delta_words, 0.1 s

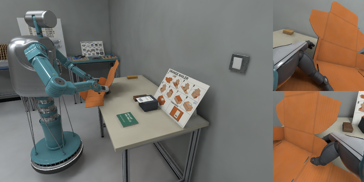R -284 539 1206, -29 72 63, 93 7 35, 46, tips 15 17 124, 21 78 125, 4 77 126. L -343 568 1443, 47 40 -79, -88 17 -43, 96, tips 15 37 106, 22 -130 107, 4 -130 108. Base. Camera 1366, 0 40 92, 100 -1 0

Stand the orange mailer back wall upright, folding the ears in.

R left 33 up 6 away 27 cw 5 tipright 3 close 1t500500500i501497500m500500500 L right 1 down 6 away 1 tipaway 1 tipright 2t485495502i500500500m500500500 B500500500
